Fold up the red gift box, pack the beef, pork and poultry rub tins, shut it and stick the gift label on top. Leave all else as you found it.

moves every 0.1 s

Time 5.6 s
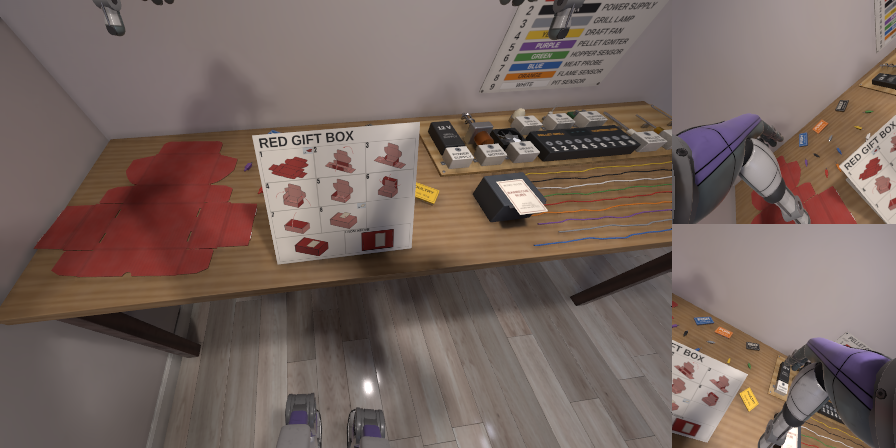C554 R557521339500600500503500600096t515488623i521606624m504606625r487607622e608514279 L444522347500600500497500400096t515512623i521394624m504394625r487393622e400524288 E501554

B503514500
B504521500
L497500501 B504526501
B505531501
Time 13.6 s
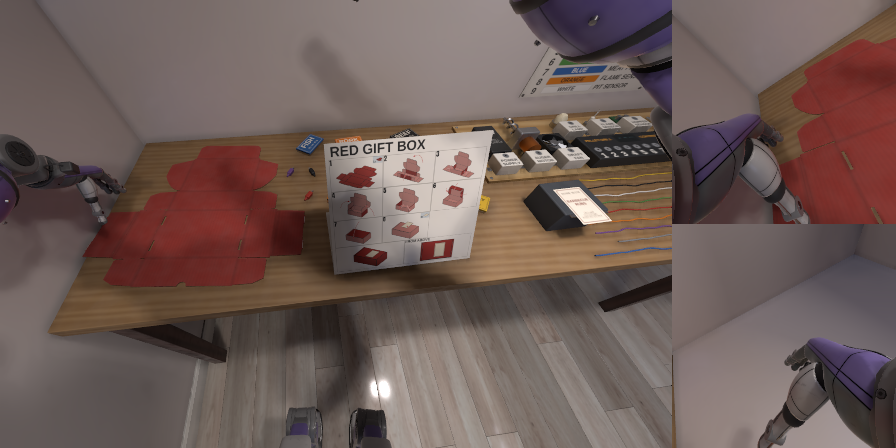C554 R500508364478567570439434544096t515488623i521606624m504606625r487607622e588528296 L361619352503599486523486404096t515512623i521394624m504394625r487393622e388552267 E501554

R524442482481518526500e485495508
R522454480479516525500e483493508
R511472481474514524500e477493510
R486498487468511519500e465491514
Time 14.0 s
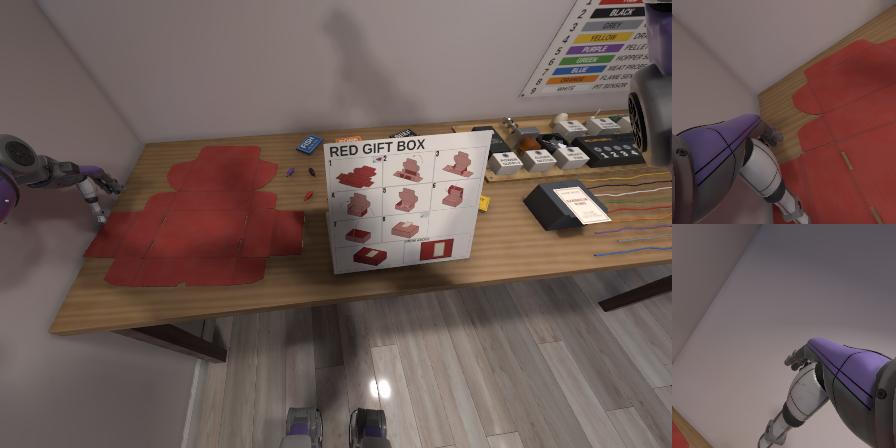C554 R506494355465579550475440576096t515488623i521606624m504606625r487607622e581526300 L361619353503599487523486404096t515512623i521394624m504394625r487393622e388553268 E501554

R457526492464507510500e454488515
R436548495466503499500e449488513
R432555495473501492500e450487509
R442556494479502490500e455490505
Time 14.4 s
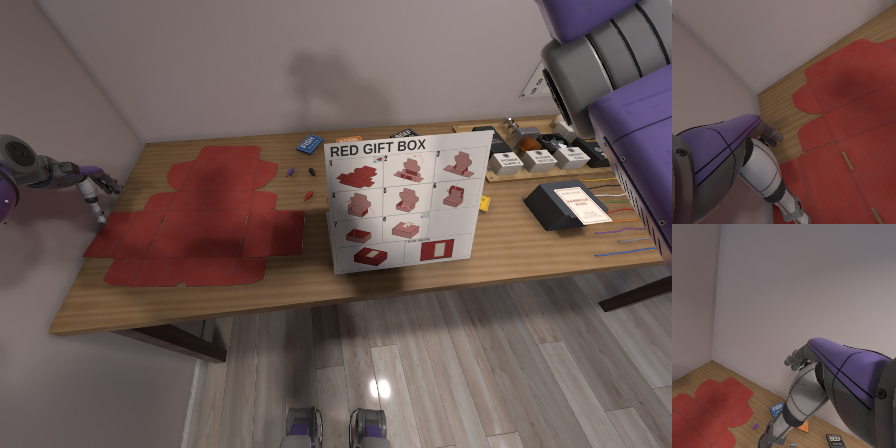C554 R481514351468594511480482596096t515488623i521606624m504606625r487607622e561521305 L361619352503599486523486404096t515512623i521394624m504394625r487393622e389553267 E501554

R453552493483503489500e460491502
R461548492487504489500e464491500
R469544493490505489500e469493498
R475537494492505490500e470493497
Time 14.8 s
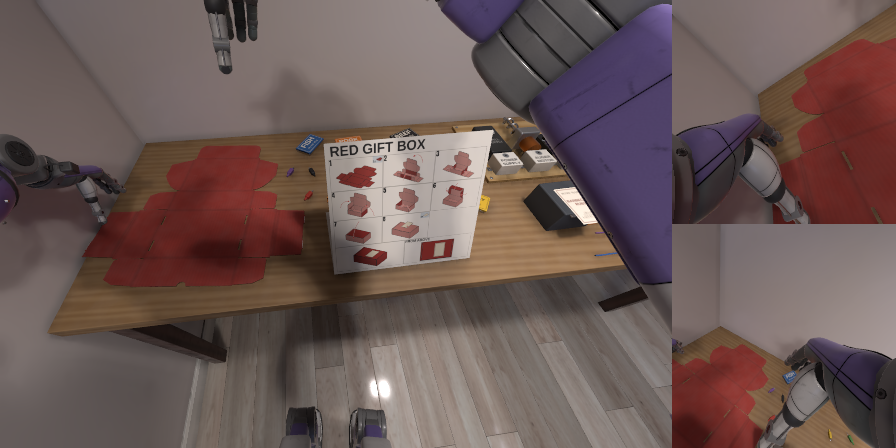C554 R465535347484599494485504599096t515488623i521606624m504606625r487607622e545518306 L361619352503599487523486404096t515512623i521394624m504394625r487393622e388553267 E501554

R481532495494505491500e475495496
R486529495495506492500e478497496
R489523496497505493500e480496496
R492520497498504493500e483497496
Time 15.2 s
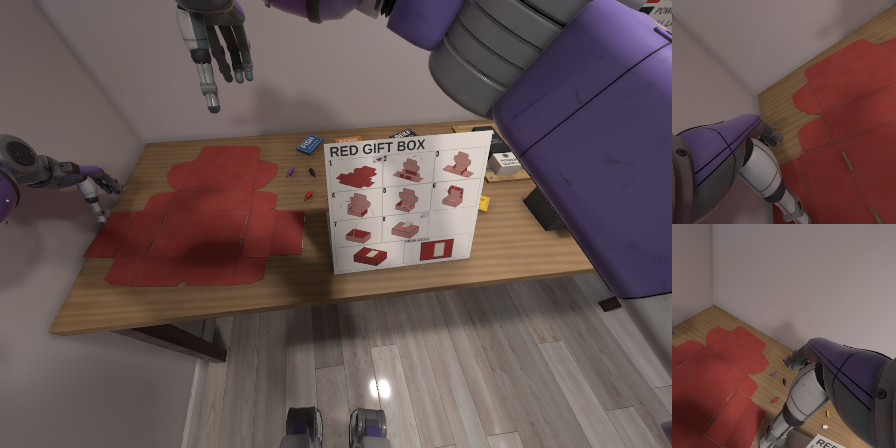C554 R460546345495599487494512599096t515488623i521606624m504606625r487607622e535516304 L361619353503599487523486404096t515512623i521394624m504394625r487393622e389553268 E501554

R494515498499504495500e486498497
R496511499499504496500e489499497
R497507499499502497500e492499498
R499504499e496499499
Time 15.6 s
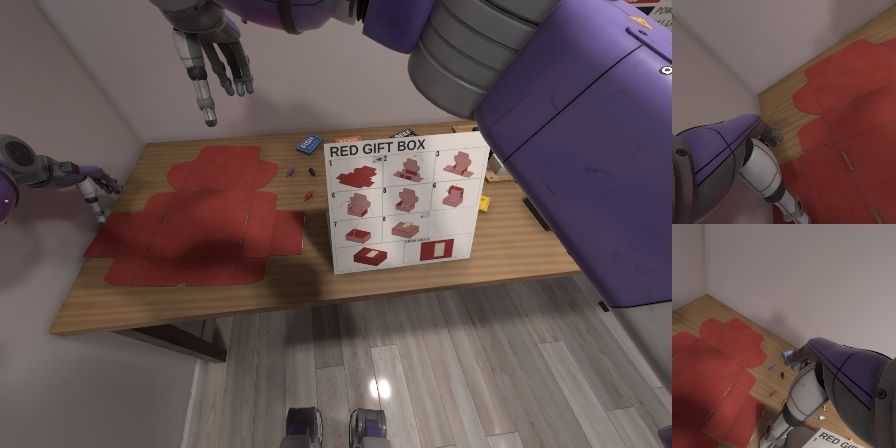C554 R458550344500599486499514599096t515488623i521606624m504606625r487607622e530515303 L361619352503599486523486404096t515512623i521394624m504394625r487393622e388552267 E501554

hold
R500500500500501500500
hold
hold
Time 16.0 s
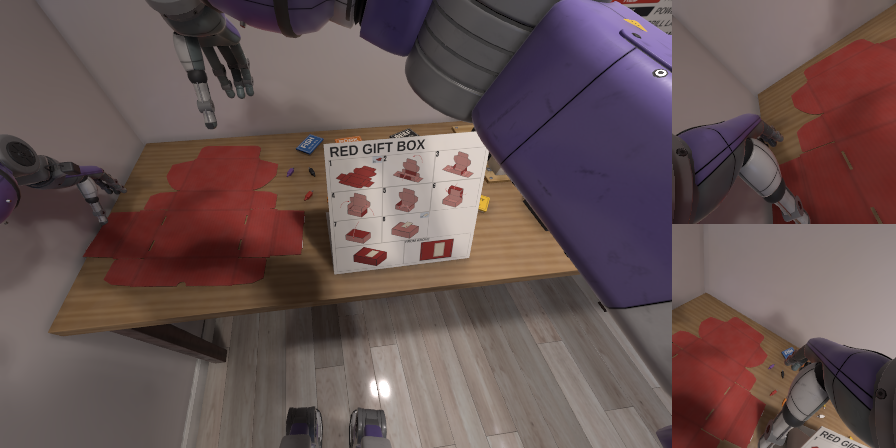C554 R458551345500599486499514599096t515488623i521606624m504606625r487607622e529515303 L361620353503599486523486404096t515512623i521394624m504394625r487393622e389553268 E501554

R501519503e506501502 L500502500
R503540505e509507504 L500505500
R505550506500500500500e509517505 L500507501
R503548506e507522503 L500505502
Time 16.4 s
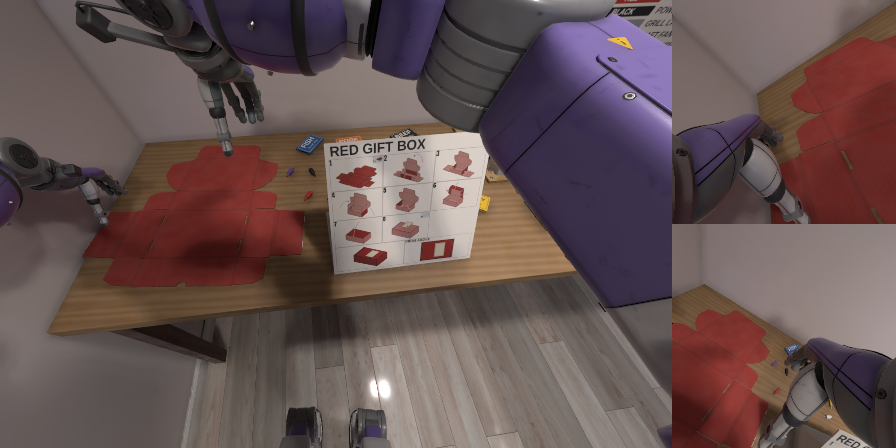C554 R460566346500599486499514599096t515488623i521606624m504606625r487607622e532518304 L361621353503599487523486404096t515512623i521394624m504394625r487393622e389553268 E501554

R503548505 L500507500
R503548505 L500507499
R503548505 L500507500
R503548506 L501506500
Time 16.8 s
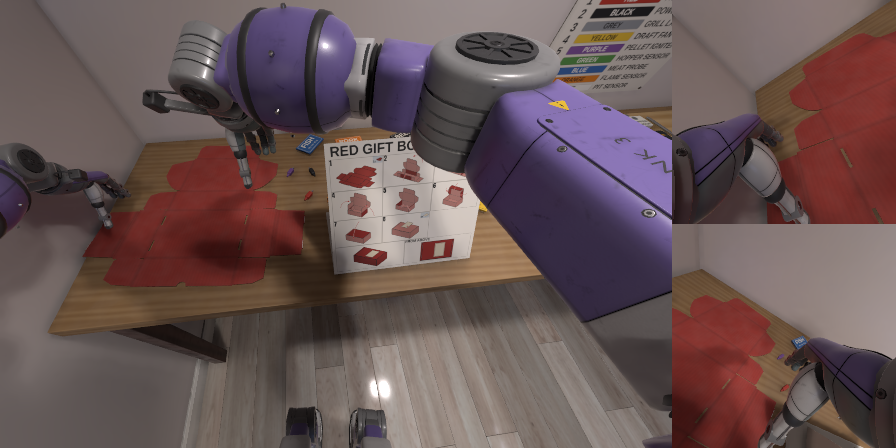C554 R461587349500599486499514599096t515488623i521606624m504606625r487607622e533530305 L361624353503599486523486404096t515512623i521394624m504394625r487393622e390555269 E501554

R504549506e500534497 L501506500
R503548505e499535496 L500506500
R503548505e498532494 L500507501
R503548505501500500500e496534491 L500507500
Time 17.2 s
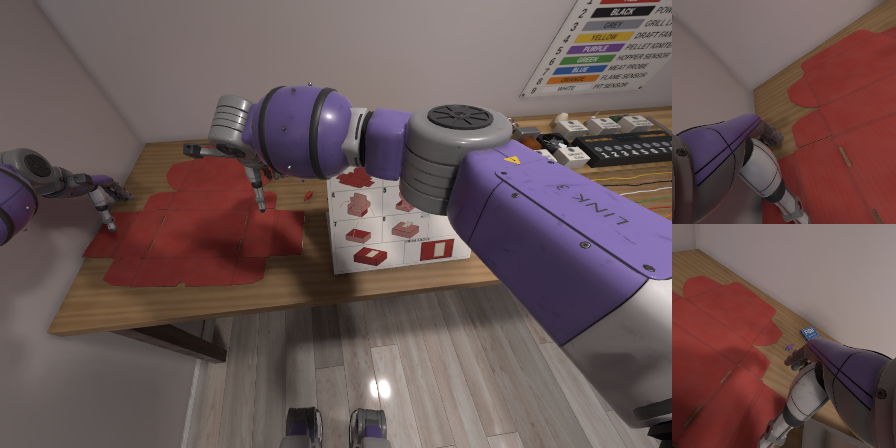C554 R462608351500599486499514599096t515488623i521606624m504606625r487607622e532544303 L361627353503599486523486404096t515512623i521394624m504394625r487393622e391556269 E501554

R503546505e494533489 L500505501
R503546503 L500507500
R502542502 L500507500
R500535501 L500506500
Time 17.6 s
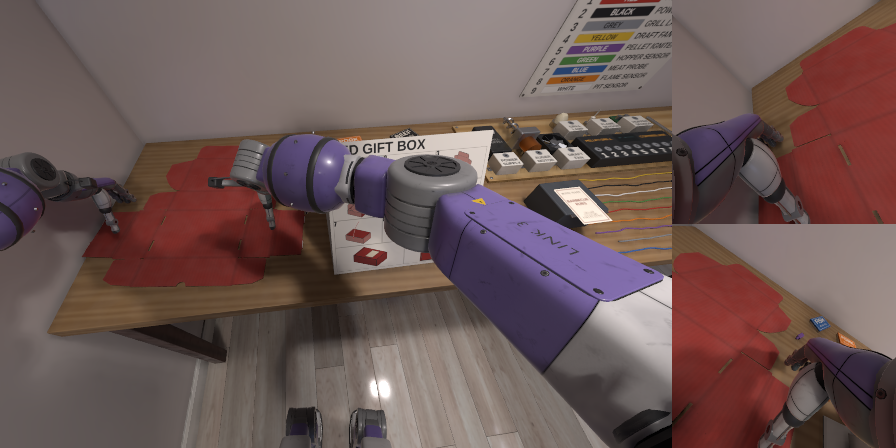C554 R463626352500599486499514599096t515488623i521606624m504606625r487607622e528556298 L361629353503599487523486404096t515512623i521394624m504394625r487393622e392557271 E501554

R500522500
R500508500
hold
hold
R500504500 L501504500
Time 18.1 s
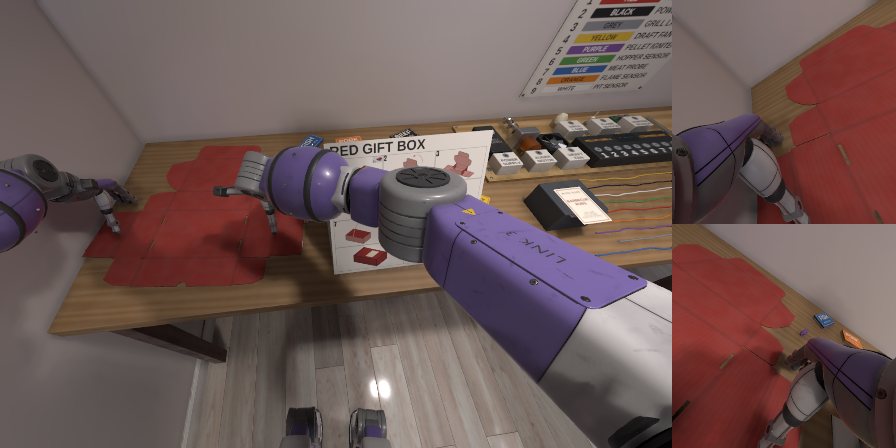C554 R463630352500599486499514599096t515488623i521606624m504606625r487607622e527559297 L361630353503599487523486404096t515512623i521394624m504394625r487393622e393557271 E501554

R499507500 L501508500
R499509500 L501510500
R499508501 L500509499
R499506500
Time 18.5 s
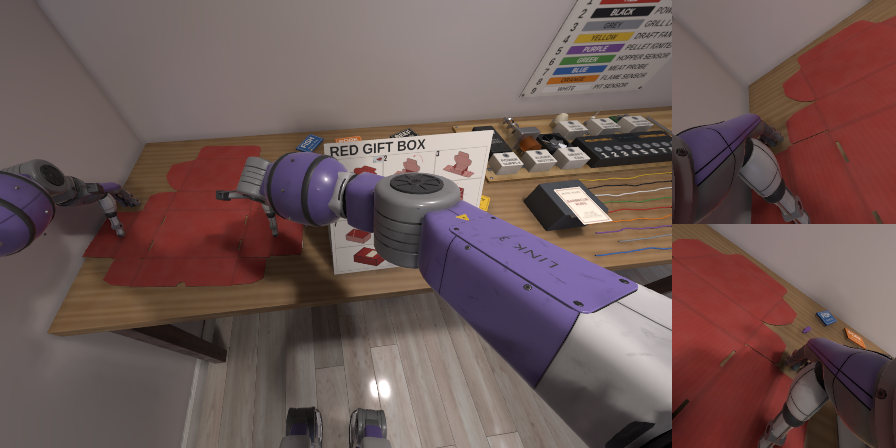C554 R463633352500599486499514599096t515488623i521606624m504606625r487607622e525560295 L362634353503599486523486404096t515512623i521394624m504394625r487393622e394559272 E501554

L500502500
hold
hold
R498500495 L501500495
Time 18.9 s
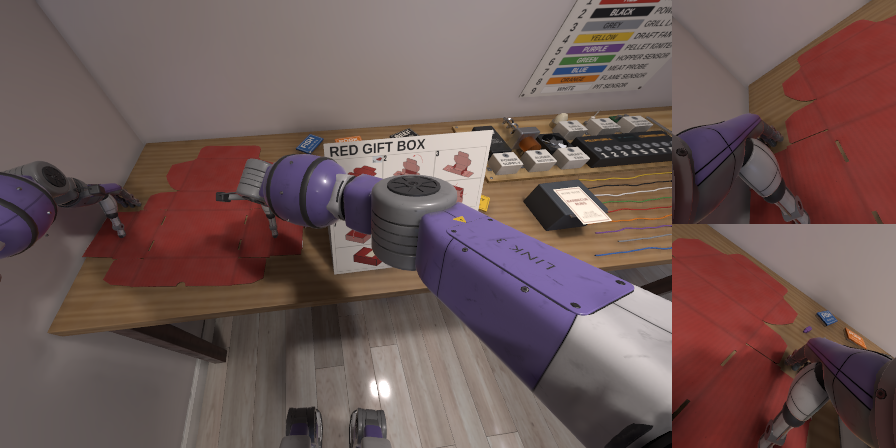C554 R463634353500599487499513599096t515488623i521606624m504607625r487607622e524560295 L362634353503599487523487404096t515512623i521394624m504394625r487393622e395559272 E501554

R497499489 L503500489
R498499485500499500500 L504500483
R502500485500498500500e513508500 L504500480500499500500e482490475
R504500483499498500500e517512499 L504500475500498500500
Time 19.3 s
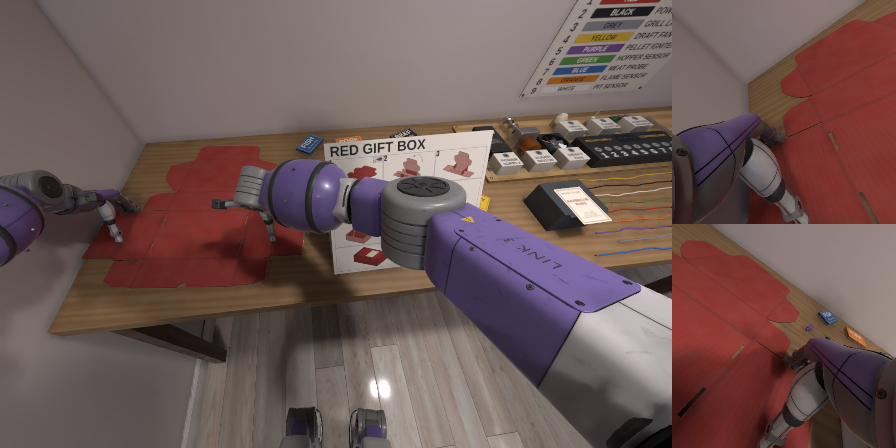C554 R462634347500599487498513599096t515488623i521606624m504607625r487607622e528562296 L363634347502599487524487404096t515512623i521394624m504393625r487393622e388557263 E501554

R505500479499498500500e518511499 L504500471500497499500
R505501476499498500500e518508500 L505500468499497499500
R505501475500497500500e517506501 L505500465499497499500m500502501
R505501474500497500500m500498501 L506501463499497499500m500503501
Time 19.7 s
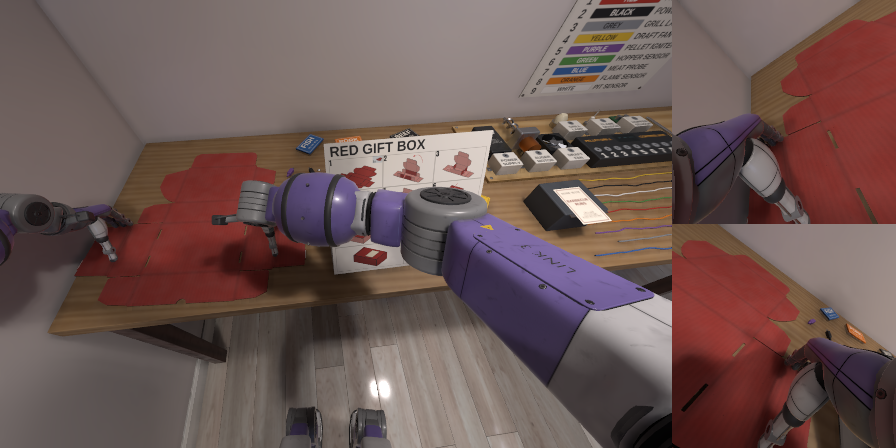C554 R464633338501599487494513599096t515488623i521606624m504608625r487607622e536566296 L365634333503599487528487405096t515512623i521394624m504392625r487393622e380549250 E501554

R505501472499497500500e515511496 L506501462499497499500
R505501471499497500500e515515493 L506501460499497499500
R505501472499497500500m500497500e513513494 L506501462499497499500m500503501
R505501473499497500500 L506501462499497500500
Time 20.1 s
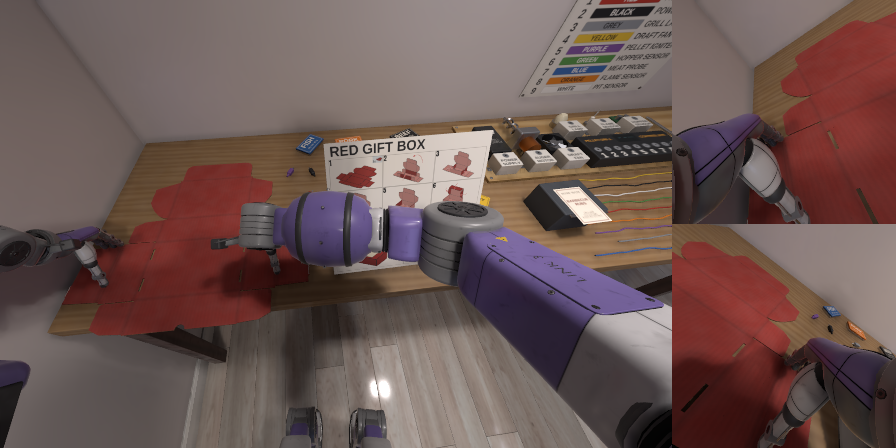C554 R466633326501599488490512599096t515488623i521606624m504607625r487607622e543571294 L367633317504599488532487406096t515512623i521394624m504393625r487393622e376538241 E501554

R505501474499497499500 L507501463499497500500
R504501476499498499500 L507502467499498499500m500503500
R504501478499498500500 L506502470499498499500
R503501481499498500500 L504501473499498499500
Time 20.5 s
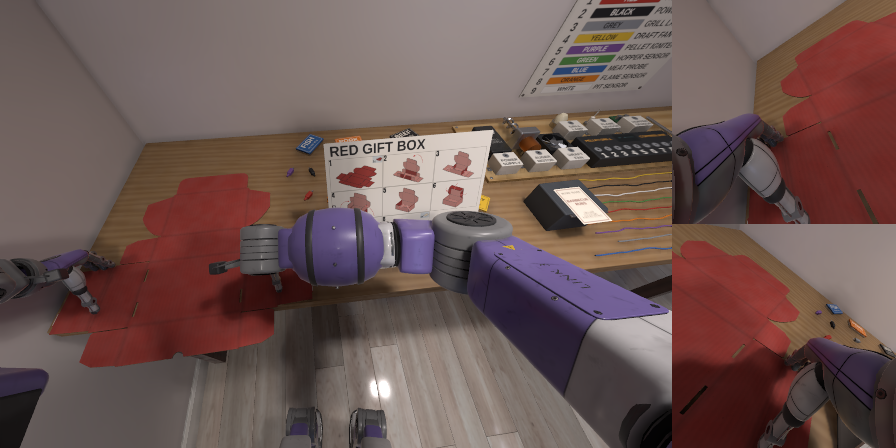C554 R468633315502599487487513598096t515488623i521606624m504606625r487607622e547574292 L370633303504599488535487407096t515512623i521394624m504394625r487393622e375527236 E501554

R503501484499498500500 L504501477499498499500
R501501491 L502501487
hold
Lm500501501
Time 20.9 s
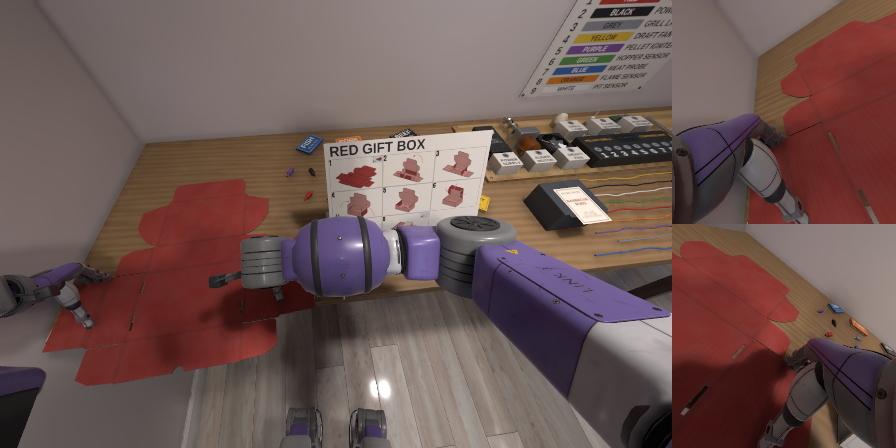C554 R469633311502599487485513598096t515488623i521606624m504606625r487607622e548575291 L371633297505599487537486408096t515512623i521394624m504395625r487393622e375523235 E501554

R500500500m501499501
L501501499500500500500
R500501500 Lm499500500
L500502500
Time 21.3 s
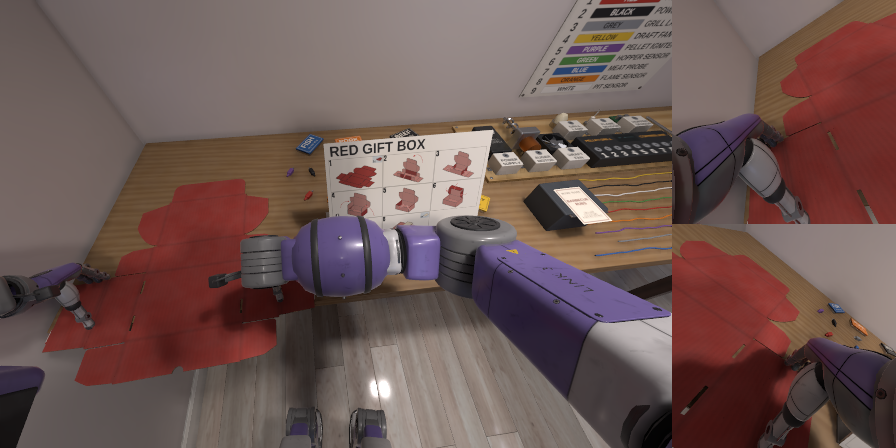C554 R469633311502599487485513598096t515488623i521606624m504606625r487607622e548575291 L371633297505599488537487408096t515512623i521394624m504394626r487393622e375523235 E501554

R499499501 L499500502t500498501i500502501m500500499r500503500
R498490505e498492505 L499493507t500492501i500508501m500499500r500508500
R496479509e497487509 L501484513t500488501i500511501r500512500
R491468508500498499500e492484510 L509478518t500487501i500513500r500512500
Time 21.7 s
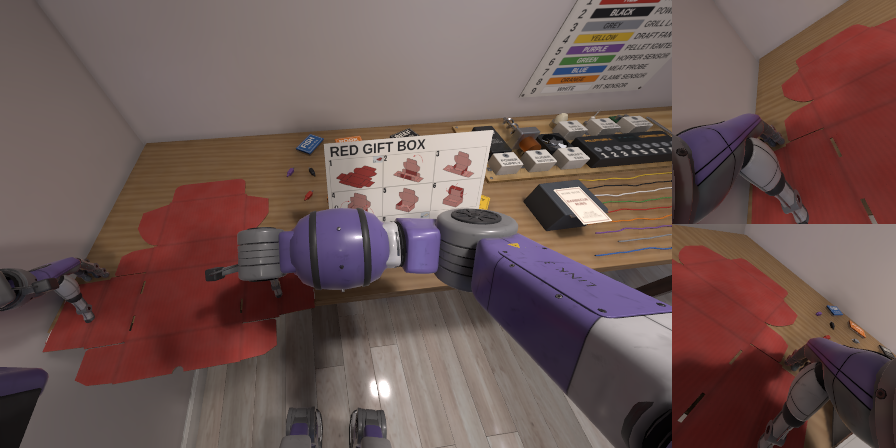C554 R468629313502599487485513598096t515488623i521606624m505605626r487607622e548572293 L371630300505599488537487408093t515506624i521403626m504394625r488401622e375522235 E501554

R487465505500496499500m500501500e488483510 L518476519i500511500r500512500
R487472511501491497500 L525475519500501500500i500512500r500512500
R490485519501485495500 L529478517501503500500t500497498i500512500r500512500
R491492524501482494500 L532484512502509500500t500492499i500511500r500512500
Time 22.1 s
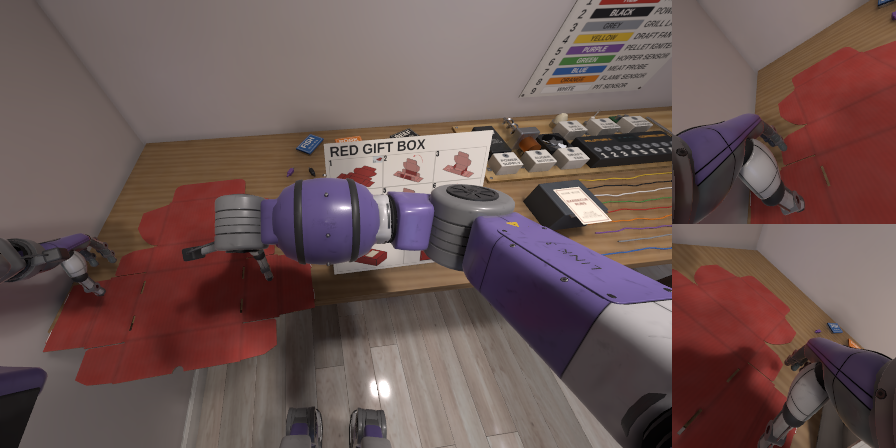C554 R464618318508599488473514595096t515488623i521606624m505606626r487607622e543565297 L381620307505599488535487407075t515496625i521418626m504393625r488417622e376520235 E501554

R492494525501482495500 L533489506503514500500t500490500i500512500r500512500
R492496524501482495500 L532493502503517500500t500489500i500512500r500512500
R492496524502482495500 L532495500504518500500t500489500i500511500r500511500
R493496524502482495500 L530496500504517500500t500491500i500506500r500505500
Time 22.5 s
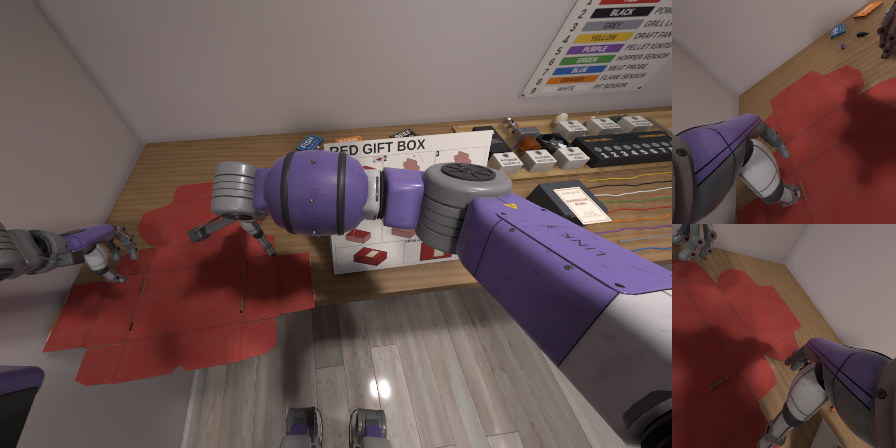C554 R461616328519598493450515585096t515488623i521606624m505606626r487607622e539559300 L394617309502600492513492401055t515483624i521432626m504393625r488432622e376519235 E501554

R493495523501483495500 L531496500504517500500t500491500r500503500
R496497514501490497500 L531496500503517500500t500491500
L530496500503517499500t500498499i500503499m500503500r500488500
R500500500 L531495500504517499500t501486496i500510497m501509501r500489500
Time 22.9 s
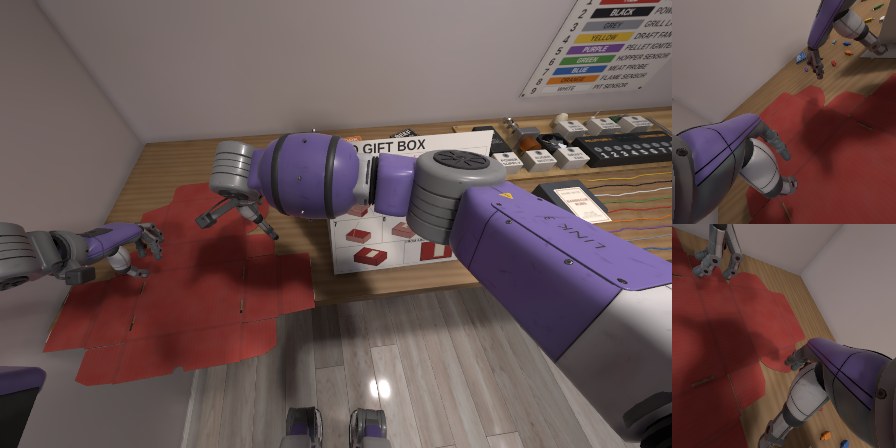C554 R459615335524597498438517576096t515488623i521606624m505606626r487607622e536556300 L407615309500600497488497401044t515474624i521435625m504394625r488432622e376519235 E501554

L529495500504516500500t500498500i500499500m500505500r500503500
L518497500502510500500t499500501i500497501m500507500r500506500
L507499500t499504502m500510500
Lm500511500r500504500
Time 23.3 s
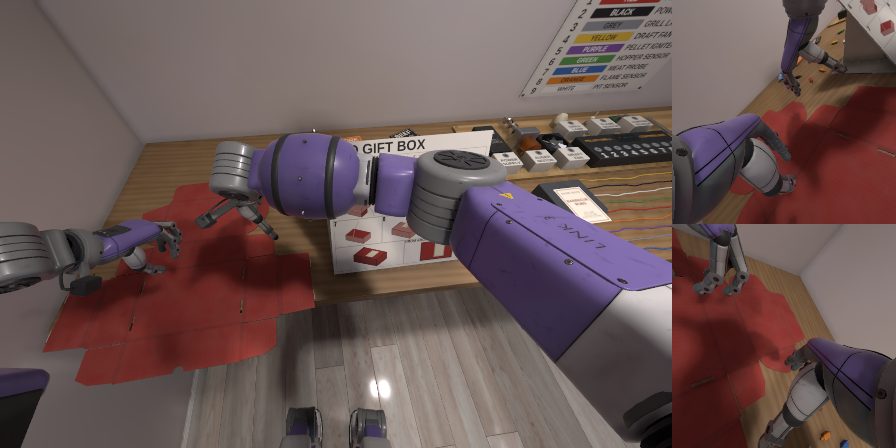C554 R459615335524597498438517576096t515488623i521606624m505606626r487607622e536556300 L415613309500600500473500404036t515471624i521436625m504404626r488431622e375520236 E501554

Lm500511500
Lm500512500
Lm500512500
R501500501 L501500501m500512500 B500499501
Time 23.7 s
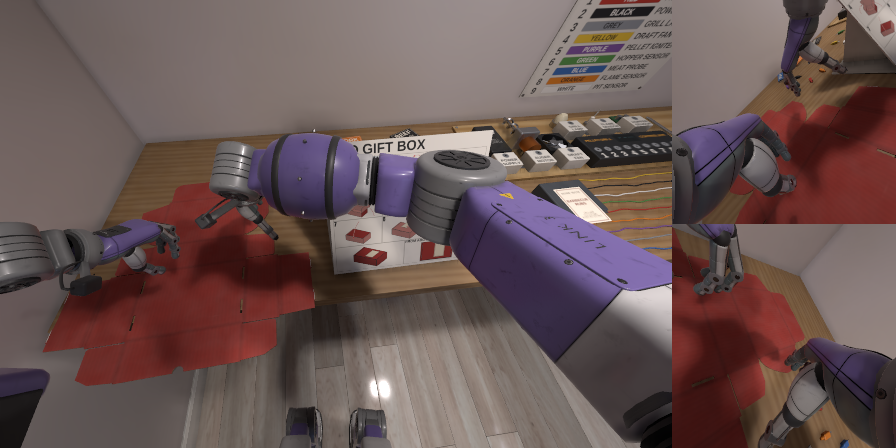C554 R459615335524597498438517576096t515488623i521606624m505606626r487607622e536556300 L415613309500600500473500404029t515472625i521436625m504419626r488435622e375520236 E501554

R502500502 L501500502500501500500m500513500 B500499503
R504500502 L503500504t500499500 B499499505
R504500503500501500500 L503500505500501500500t501484495i500508497m500503498 B499499506
R505500503500502500500 L504500506500502500500t500499500i500499500m500503500 B499499508
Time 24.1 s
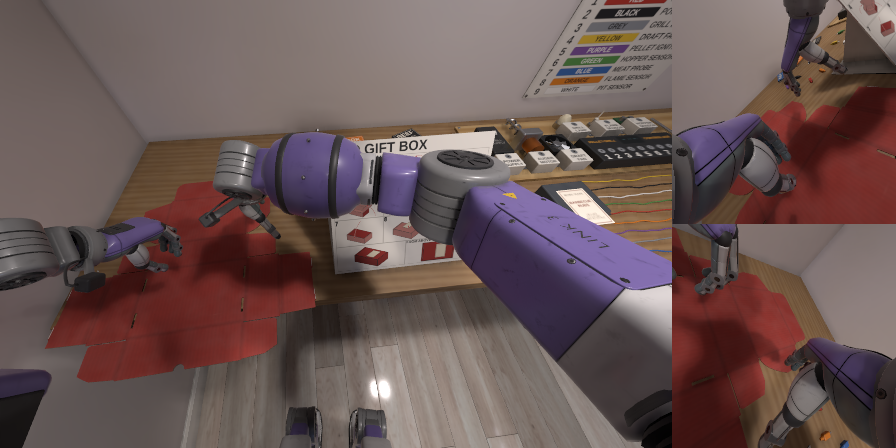C554 R460615336524597498438517577096t515488623i521606624m505606626r487607622e537556301 L416614311500600500472500404018t515468624i521438625m504432625r488435622e375522237 E501554

R507500505500503500500 L505500507500502500500t500503501m500504500 B499499510
R508500505500503500500e505497502 L506500509500503500500 B499498512
R510500506500503500500e506496503 L507500510500503500500m500502500 B498497514
R511500506500503500500 L508500511500503500500 B498497515
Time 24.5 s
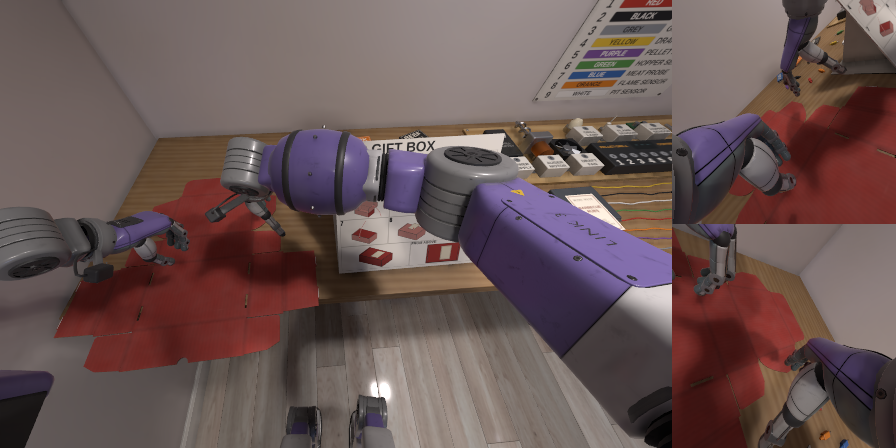C554 R464615338524597497441517579096t515488623i521606624m505606626r487607622e540555301 L419614314500600500468500405020t515470625i521435625m504435625r488435622e375527238 E501554

R512500506500503500500 L509500512500503500500 B498497517
R512500507500503500500 L509500513500504500500 B498497518
R513501508500504500500 L510500514501504500500 B498497519
R514500508500504500500 L511500515501504500500 B498497521
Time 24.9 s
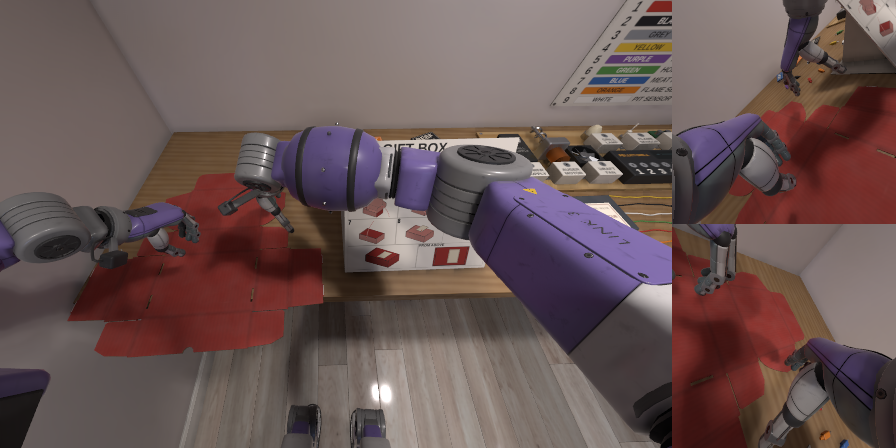C554 R469615341523597496446517582096t515488623i521606624m505606626r487607622e544555302 L423614320500600500463500407020t515471625i521435625m504435625r488435622e376535240 E501554

R515500508500504500500 L512500515500504500500 B497496522
R516500508500505500500 L513500515500505500500 B497496523
R517500507500505500500 L514500515500505500500 B497496523
R517500507500505500500 L514500516500505500500 B497496523
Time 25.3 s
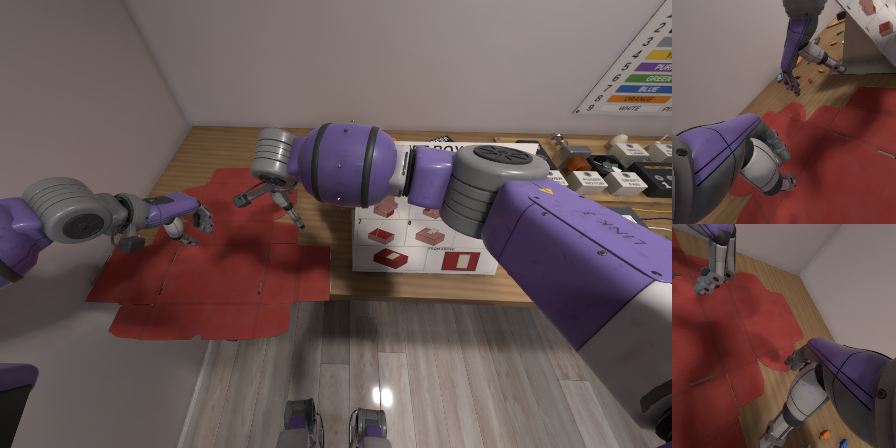C554 R476615344523597494451517586096t515488623i521606624m505606626r487607622e548555302 L428614326500600500457500410020t515471625i521435625m504435625r488435622e378545245 E501554

R518500508500505500500 L514500516500505500500 B497496524
R518500507500505500500 L515499515500505500500 B497496525
R518500507500505500500 L516500515500505500500 B497496525
R518500506500505500500 L516500515500505500500 B497496525
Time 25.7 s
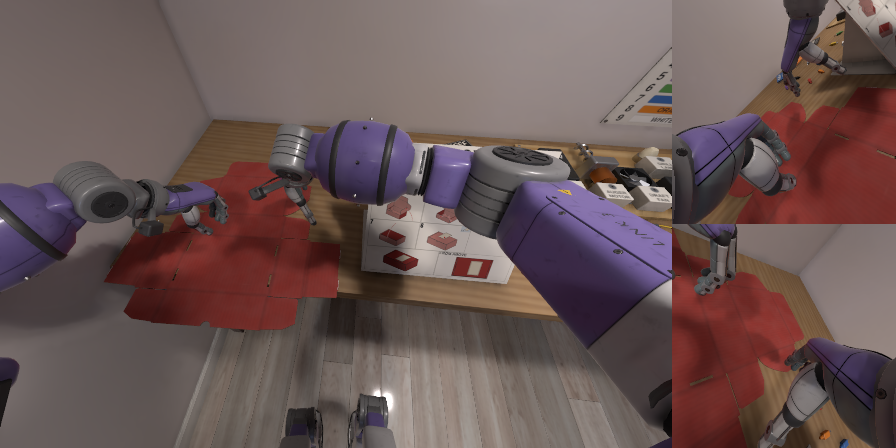C554 R483615347522597493458517589096t515488623i521606624m505606626r487607622e553555302 L435613333500600500450500413020t515471625i521435625m504435625r488435622e382553251 E501554

R518500506500505499500e512496501 L515500515500504500500 B497496524
R518501506499505499500 L516500514500504500500 B497495524
R518500506500505500500 L516500513501505500500 B497495524
R518499505500505500500 L516500513501505501500 B498496523
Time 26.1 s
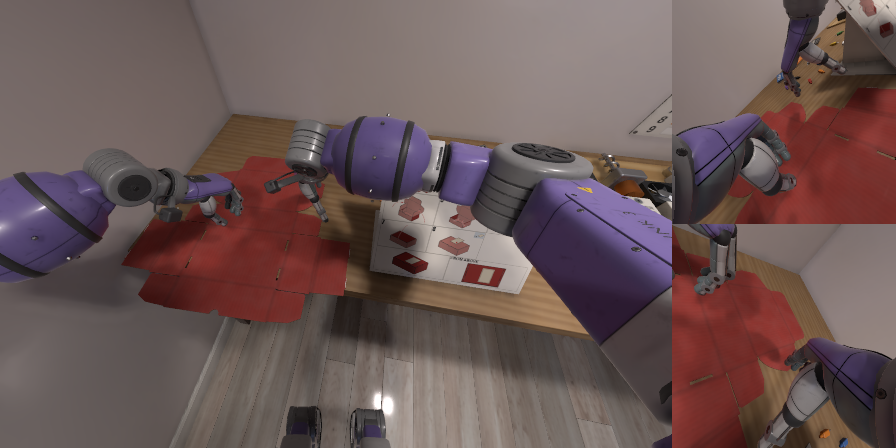C554 R491614349522597491465517592096t515488623i521606624m505606626r487607622e559554302 L442613339500600500444500417020t515471625i521435625m504435625r488435622e387559257 E501554

R517500504500504500500 L515500512500505501500 B498497522
R515501504500504500500 L514501512500504500500 B497497521
R515500504500504500500 L514501511500504500500 B497496521
R515499503500504500500 L514499509500504500500 B498496520
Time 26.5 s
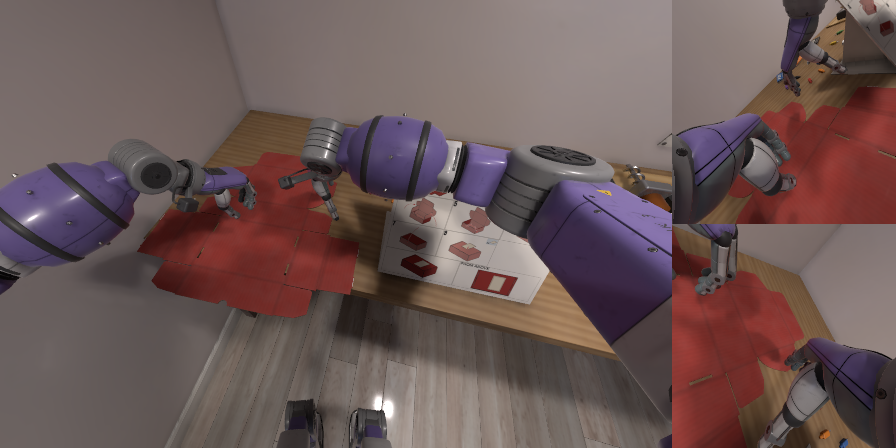C554 R498614351522597489470517594096t515488623i521606624m505606626r487607622e563554301 L448614343500600500439500421020t515471625i521435625m504435625r488435622e392563263 E501554

R515500503500504500500 L514499509500504500500 B498497519
R513501503500504500500 L512500509500503500500 B498497517
R511500502500503500500 L510501507500503500500 B498498515
R510500501500503500500 L510500506500503500500 B498498513
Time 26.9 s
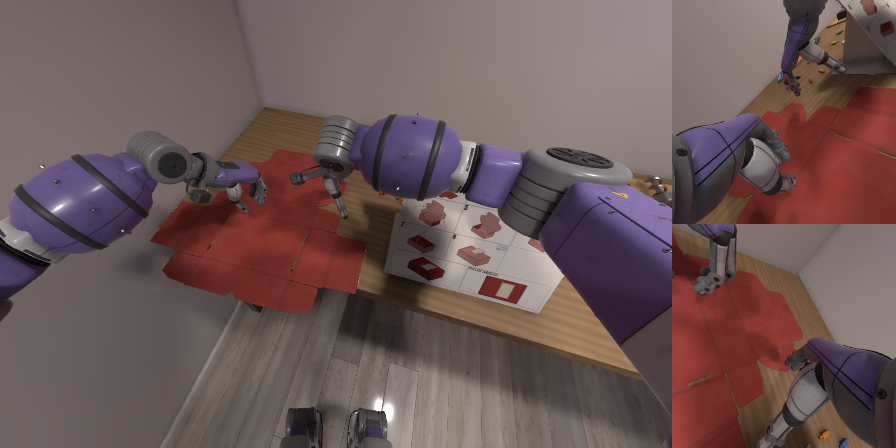C554 R504614352521597488476517596096t515488623i521606624m505606626r487607622e567554300 L453613347500600500435500424020t515471625i521435625m504435625r488435622e396566268 E501554

R510500501 L509500505500502500500 B499498512
R508500501500502500500 L508500505501502500500 B499498511
R506500501 L506500504 B499498509
R504501500500501500500 L505500503500501500500 B499499506
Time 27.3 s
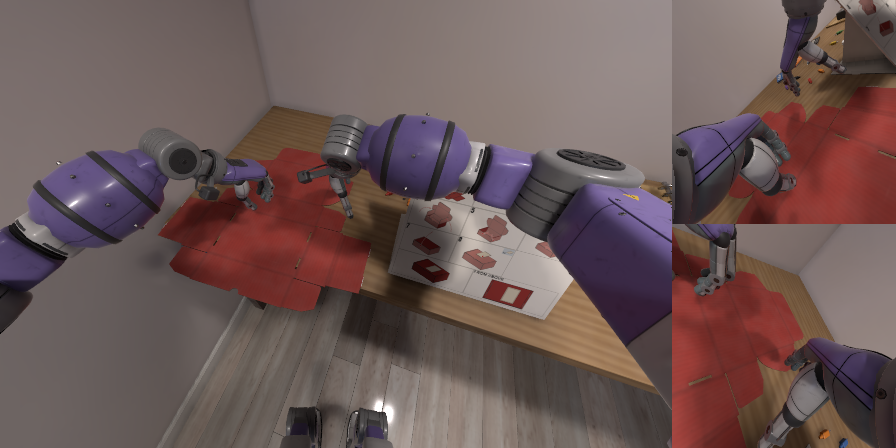C554 R507614352520597488478517596096t515488623i521606624m505606626r487607622e569555299 L456613349500600500432500426020t515471625i521435625m504435625r488435622e398567270 E501554

R504500500500501500500 L503500502 B499499504
L502500502500501500500 B500500503
R499500500 L499500500500500500500
Re498496501 L498500498 B500501501
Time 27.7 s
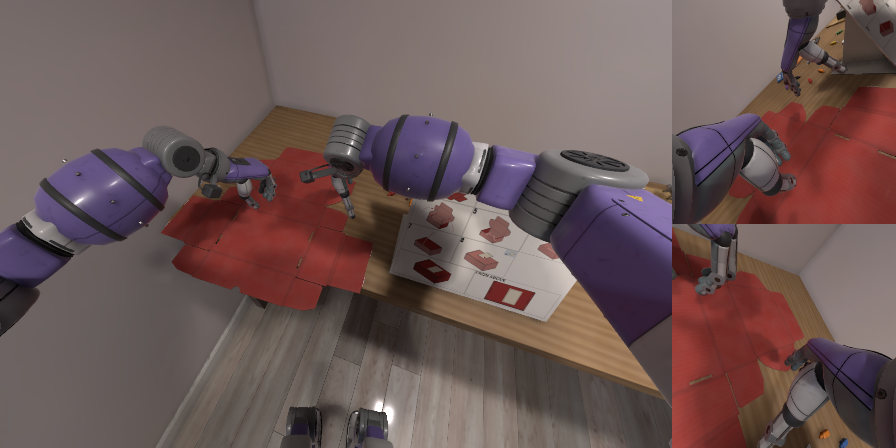C554 R508614352520597487479517596096t515488623i521606624m505606626r487607622e570555299 L457613350500600500432500427020t515471625i521435625m504435625r488435622e399567271 E501554

R502500500 L501500499 B500502503
R507499499 L507499500500501500500 B500504505
R512501498499501500500 L512501501 B500505507
R515500499500502500500 L515500503500502500500 B500506509
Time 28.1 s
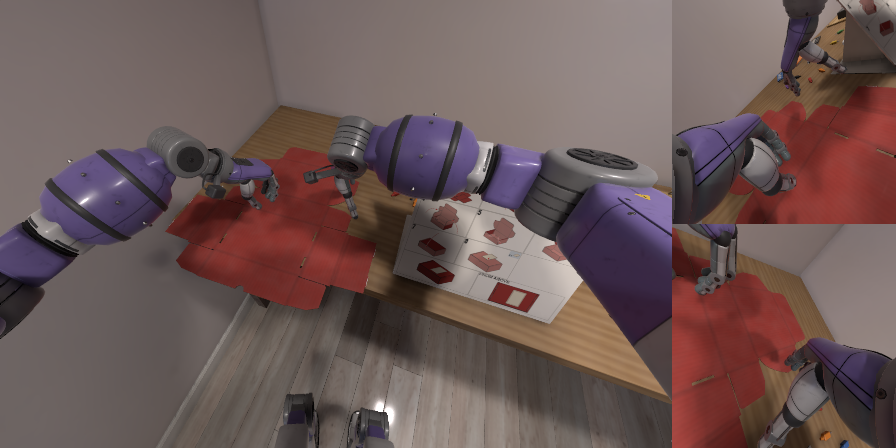C554 R510615352520597487480517596096t515488623i521606624m505606626r487607622e572554299 L460614350500600500431500427020t515471625i521435625m504435625r488435622e400568272 E501554

R517500499500503500500 L517500503500502500500 B501508511
R520500498500503500500 L521500502500503500500 B501510513
R523500498500503500500 L522501502500503500500 B501511514
R525500497500503500500 L525500503500503499500 B501511515
